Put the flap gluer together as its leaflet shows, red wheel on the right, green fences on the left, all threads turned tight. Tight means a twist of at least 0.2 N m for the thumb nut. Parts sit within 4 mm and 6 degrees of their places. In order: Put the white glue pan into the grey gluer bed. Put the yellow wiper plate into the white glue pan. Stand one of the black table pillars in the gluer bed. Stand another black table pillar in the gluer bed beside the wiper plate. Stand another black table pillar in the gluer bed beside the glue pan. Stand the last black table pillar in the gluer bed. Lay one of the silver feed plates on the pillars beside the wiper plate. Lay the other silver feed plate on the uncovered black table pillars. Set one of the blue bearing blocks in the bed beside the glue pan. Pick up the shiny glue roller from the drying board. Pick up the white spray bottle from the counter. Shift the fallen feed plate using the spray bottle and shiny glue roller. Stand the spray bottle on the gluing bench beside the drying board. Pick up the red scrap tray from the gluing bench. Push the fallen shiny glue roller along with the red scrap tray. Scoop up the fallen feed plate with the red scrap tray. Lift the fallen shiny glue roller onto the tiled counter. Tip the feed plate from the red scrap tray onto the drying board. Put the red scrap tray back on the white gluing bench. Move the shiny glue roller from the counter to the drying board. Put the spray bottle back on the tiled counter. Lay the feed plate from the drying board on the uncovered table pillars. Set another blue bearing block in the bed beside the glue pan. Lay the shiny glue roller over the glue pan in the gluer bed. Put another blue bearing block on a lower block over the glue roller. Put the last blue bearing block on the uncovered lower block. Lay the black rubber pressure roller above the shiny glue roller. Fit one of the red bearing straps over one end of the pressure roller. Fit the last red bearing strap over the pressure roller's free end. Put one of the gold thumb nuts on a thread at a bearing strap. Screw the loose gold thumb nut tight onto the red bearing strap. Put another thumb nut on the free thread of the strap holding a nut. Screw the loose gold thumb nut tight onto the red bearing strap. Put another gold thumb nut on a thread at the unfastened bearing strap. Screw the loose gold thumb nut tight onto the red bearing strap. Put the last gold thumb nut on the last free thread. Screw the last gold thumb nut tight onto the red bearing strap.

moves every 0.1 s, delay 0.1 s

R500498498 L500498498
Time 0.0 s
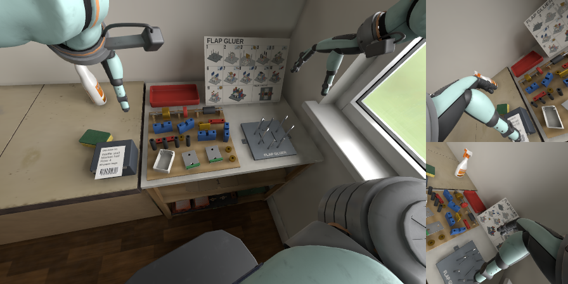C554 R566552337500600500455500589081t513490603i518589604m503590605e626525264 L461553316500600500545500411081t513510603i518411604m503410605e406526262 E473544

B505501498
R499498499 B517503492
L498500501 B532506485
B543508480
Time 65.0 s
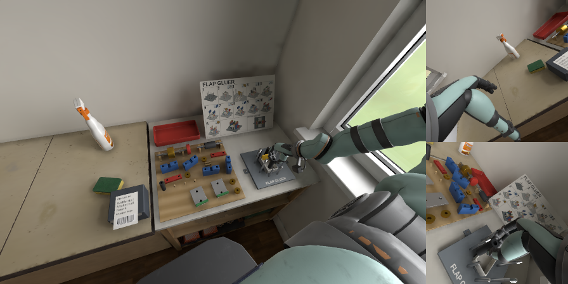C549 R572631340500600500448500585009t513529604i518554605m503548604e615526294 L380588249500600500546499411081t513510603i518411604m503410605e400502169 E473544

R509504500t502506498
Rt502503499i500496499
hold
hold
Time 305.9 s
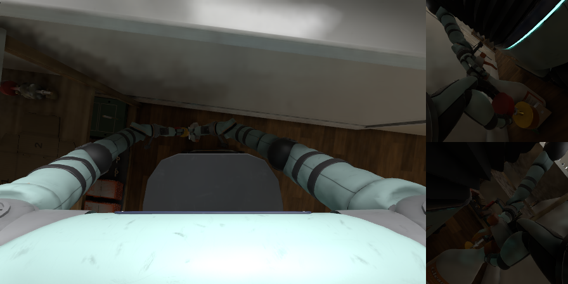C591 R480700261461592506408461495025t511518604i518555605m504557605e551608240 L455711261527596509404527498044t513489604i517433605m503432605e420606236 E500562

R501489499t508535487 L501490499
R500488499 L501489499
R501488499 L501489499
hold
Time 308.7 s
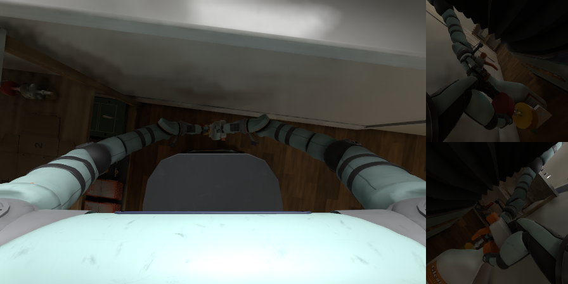C591 R512692263460592505408461495025t514517604i518554605m503556604e588604238 L487702263527596509404528498044t513489604i517433605m503433605e420606236 E500562

hold
Rt502535486 B500500501
B498499507
Lt502463489m502515496 B494498519
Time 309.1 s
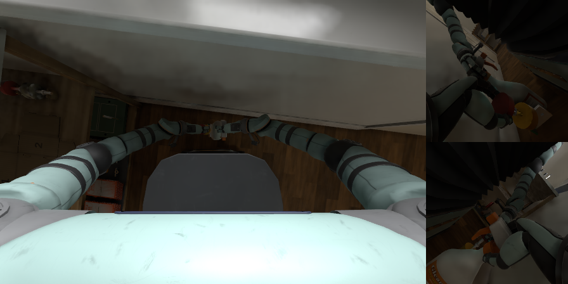C591 R512692263460592505408461495025t514517604i518554605m503556604e588604238 L487702263527596509404528498044t513489604i517433605m503433605e420606236 E500562

R500495499 B490497533
R500494499501500502500 B487496546
B484494556
B482493564
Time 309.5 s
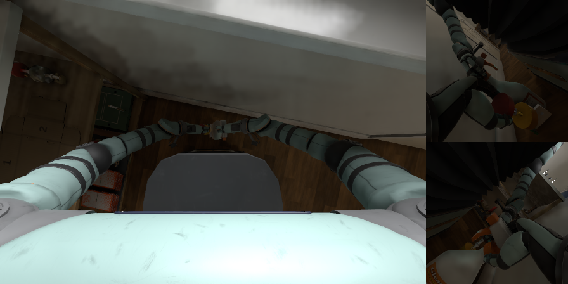C591 R512691263460592506408461495026t512517604i518554605m503556605e588604238 L487702263527596509404528498044t512489604i517433605m504433605e420606236 E500562

B480493569
Lt504462488i500522495m501514496 B479493572
B479492572
B480492570
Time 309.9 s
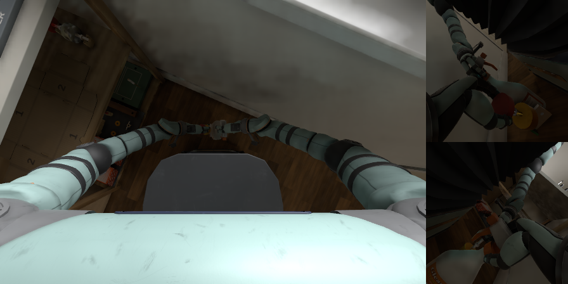C591 R512691263460592506408461495026t512517604i518554605m503556605e588604238 L487702263528596509404528498044t512490604i517433605m504433605e420606236 E500562

B482493563
B485495554
B488496544
B491497532
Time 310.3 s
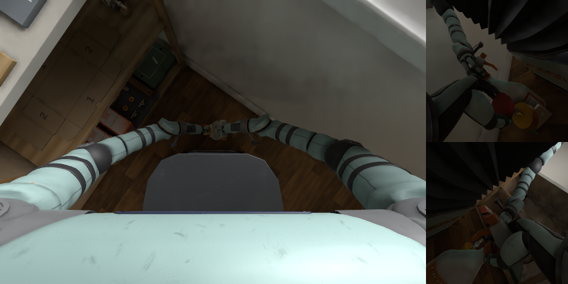C591 R512692263460592506408460495026t512517604i518554605m503557605e588604239 L487702263528596509404528498044t512490604i518434605m504433605e420606237 E500562

B494498518
B498500508
Rt505535486 B499502509
Lt505462488 B498503518
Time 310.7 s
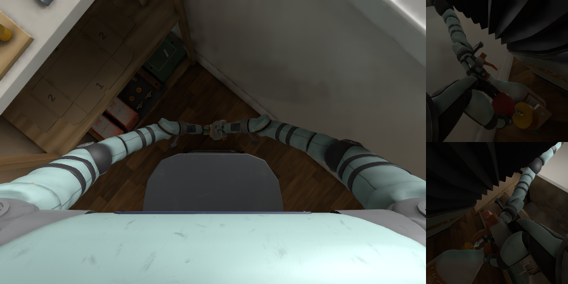C591 R512692264460592506408460495026t512517604i518554605m503557605e588604239 L487702264527596509404528498044t512490604i518434605m504433605e420607237 E500562

B497505530
B496507540
B495509550
B494510558
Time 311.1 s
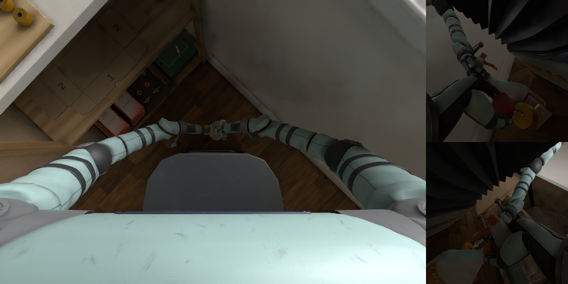C591 R512692263460592506408460495026t512517604i518554605m503556605e588604238 L487702263527596509404528498044t512490604i518433605m504433605e420606236 E500562

B493511565
B493512570
B492513574
Lt505461488m500514496 B492513576
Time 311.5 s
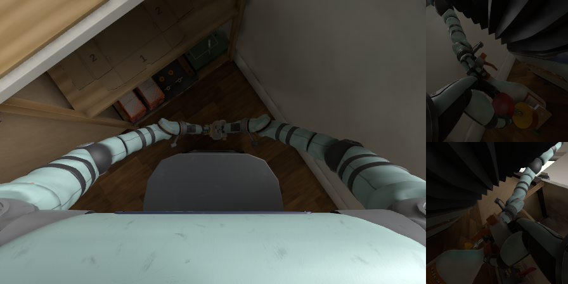C591 R512691263460592506408460495026t512517604i518554605m503556605e588604238 L487702263528596509404528498044t513490604i518433605m504433605e420606236 E500562

B492513577
B492513576
B492513572
B493512567
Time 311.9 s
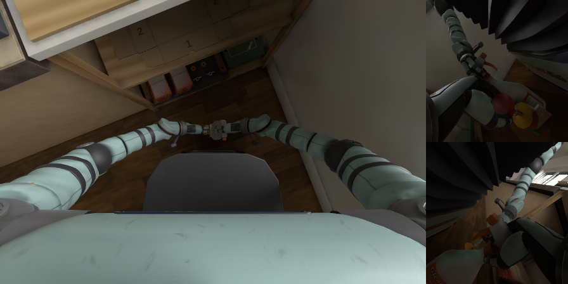C591 R512692263460592506408460495026t512517604i518554605m503556605e588604238 L487702263528596509404528498044t513489604i518433605m504433605e420606236 E500562

B493510562
R500496499501500502500t506536486 B494509554
B496508545
B497506535
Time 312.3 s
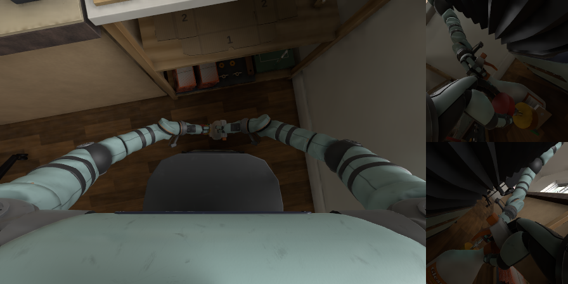C591 R512692263460592506408461495026t512517604i518554605m503556605e588604238 L487702263528596509404528498044t514489604i518433605m504433605e420606236 E500562

B497504525
L501496500 B498502514
hold
hold
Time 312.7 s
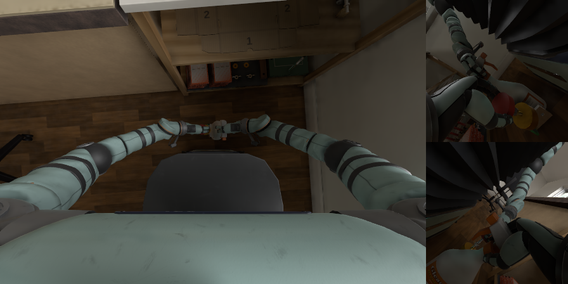C591 R512692263460592506408461495026t513517604i518554605m503556605e589604238 L487702263528596509404528498044t514489604i518433605m504433605e420606236 E500562

hold
hold
hold
R500496499501500500500 L500497499500500500500
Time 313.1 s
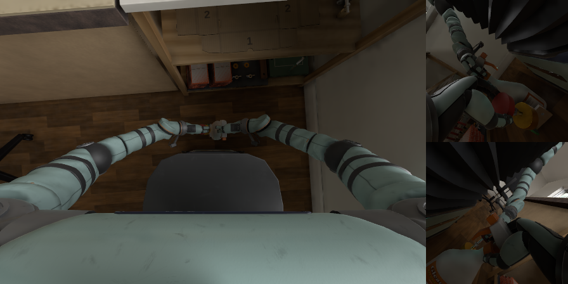C591 R512692263460592506408461495026t513517604i518554605m503556605e588604238 L487702263527596509404528498044t514489604i518433605m504433605e420606236 E500562

R500494500 L500495500
R500490502 L500491502
R500485504 L500486503
R500479506 L500480506
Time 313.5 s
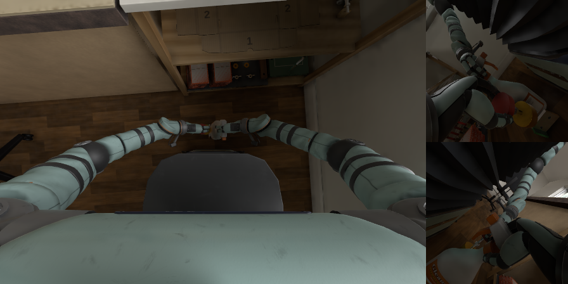C591 R512690264462592507408462495025t514518604i518554605m503556605e590603239 L487700264527596509404527498044t514489604i518433605m504433605e419606237 E500562

R500473508500500502500 L500474508
R500469509 L500470510
R500466510 L500467510
R499464511 L501465511
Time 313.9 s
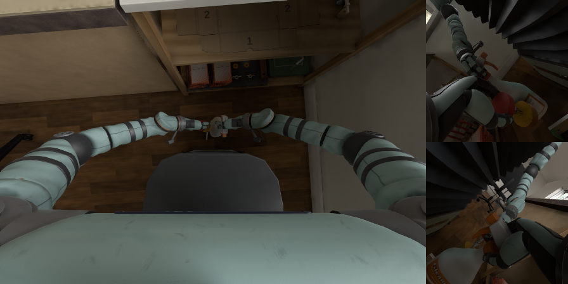C591 R512679267461592507408461495025t514518604i518555605m503556605e596598243 L487689268527596509404527498044t514489604i518433605m504433605e410601243 E500562

R499463511t503536485 L501465511
R500464511 L501466510
R499467510 L501468510
R499471508 L501471509t502462488
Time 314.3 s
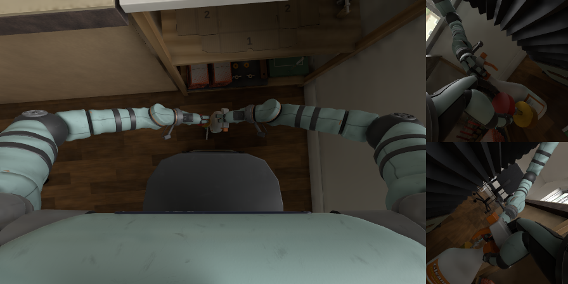C591 R512665273461592507408461495025t514518604i518554605m503556605e603589253 L487675273527596509404527498044t514489604i518433605m504433605e403591254 E500562

R499476507 L501477507
R499482505 L501483504
R499487502 L500489502
L501494501
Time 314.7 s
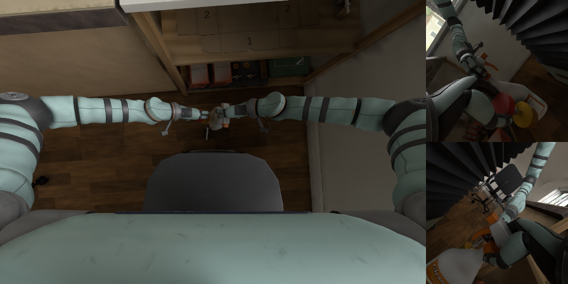C591 R512657275461592507408461495025t514518604i518554605m503556605e606582259 L487667275527596509404527498044t514489604i518433605m504433605e400583262 E500562

R500495500 L501496500
hold
Rt502536485m502487494
hold
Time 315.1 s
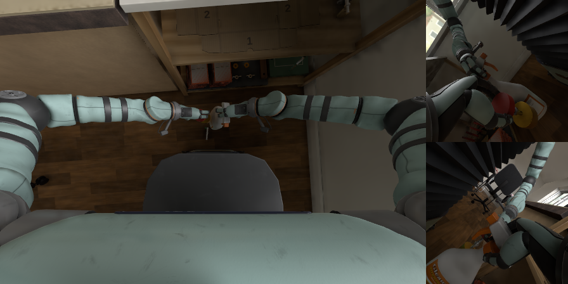C591 R512657276461592507408461495025t514518604i518554605m503556605e606582260 L487667275527596509404527498044t514489604i518433605m504433605e400582262 E500562

hold
R503495499 L495497500500500500500
R506495499 L489496499
R510496499 L482495499499500501500
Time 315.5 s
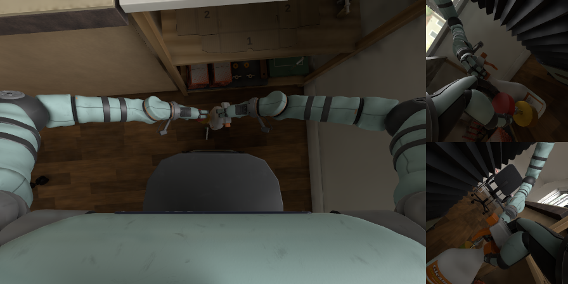C591 R513656276461592507408461495025t512518604i518554605m505557605e607582259 L486667276526596509404527498043t514489604i518433605m504433605e399582262 E500562

R513496499 L477495499499500503500
R513496499 L474496499499499503500
R512496500 L474495499499498503500
R510497500 L474496498499493504500
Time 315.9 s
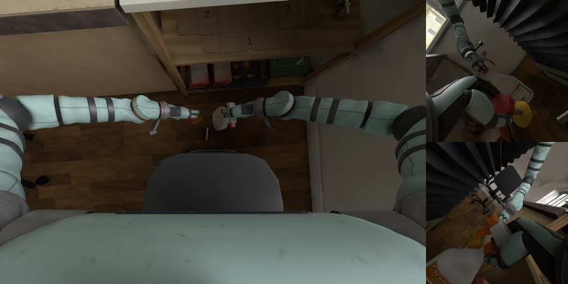C591 R518656275460592507408461495025t512518604i518554605m505557605e610581256 L475666275523597507403523497043t514489604i518433605m503433605e393578261 E500562

R507496499t505535485m500487494 L476497498498487506500
R504496499 L482498499498480507500
L489498499498475508500t501462488
L494499499497473508500e503501503
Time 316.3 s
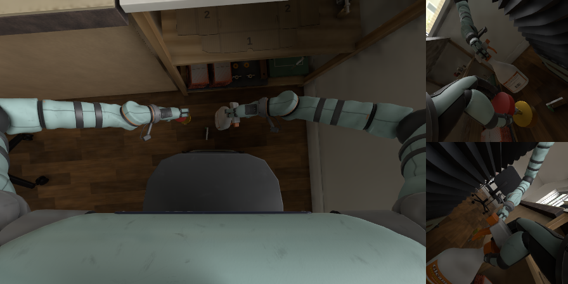C591 R521657276460592507408461495025t512518604i518555605m505557605e612580254 L466666275511599508405513473043t514489604i518433605m503433605e388573258 E500562

R500496499 L497499500496472507500e505507500
L498499500496472506500
L498499500496473506500
Rt506535485 L499499500495473506500e508514494
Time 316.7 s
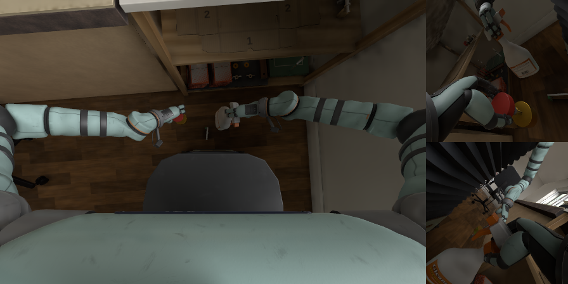C591 R521656276460592507408461495025t512518604i518555605m505557605e612580254 L464667275498600504424501435044t512489604i518433605m503432605e389575257 E500562

L498500500494472505500
L498500500494472504500e509516493
L498500500494473503500
L498499501493473502500
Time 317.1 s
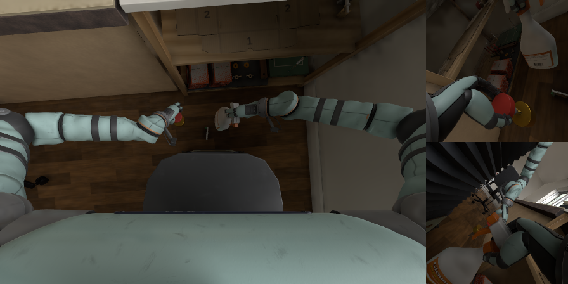C591 R520656276460592507408461495025t514518604i519555605m505557605e612580254 L462668275492599491458489410043t512489604i518433605m503432605e392582254 E500562

L498499502493472502500
L497500501493472502500e510513494
L496500500493473500500
L496499501493473499500
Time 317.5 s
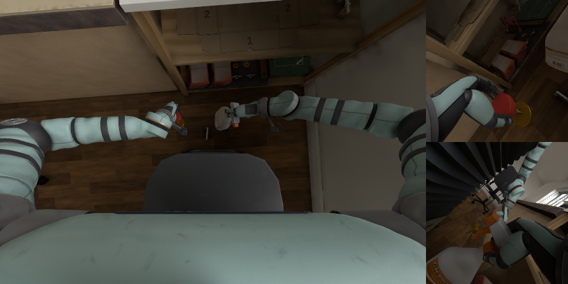C591 R520656276460592507408461495025t515518604i519555605m505557605e612580254 L461669275496597477499477403043t512489604i518433605m503432605e395588249 E500562

L496499501493472499500t504463488m501515496e508509493
L496500500493472498500e507507494
L495500501493473497500e505506494
L495500500494473496500e503505493
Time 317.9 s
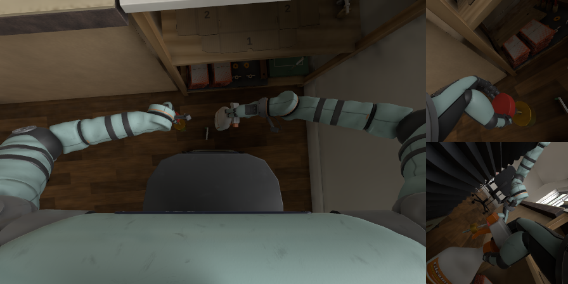C591 R520657276460592507408461495025t515518604i519555605m505557605e612580254 L460670275511594468539466414043t512489604i518433605m503432605e398592246 E500562

L495500500494473495500e502505493
L495500499495473494500e500504492
L495500499496473494500e499503492
L494500499496472494500e499502490
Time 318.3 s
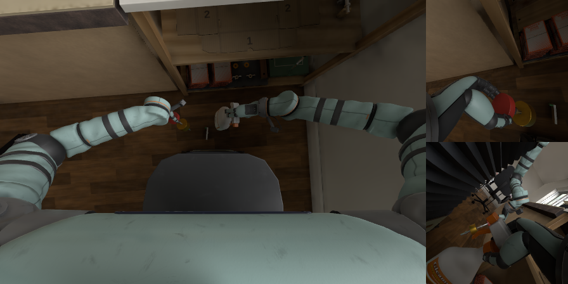C591 R520656276460592507408461495025t515518604i519555605m505557605e612580254 L458671275532589469567455440043t512489604i518433605m503432605e398594241 E500562

L494500499496473493500e498502489
L495500498497473492500e497501488
L495500497498473492500
L496500498499477493500t505463488e502506479
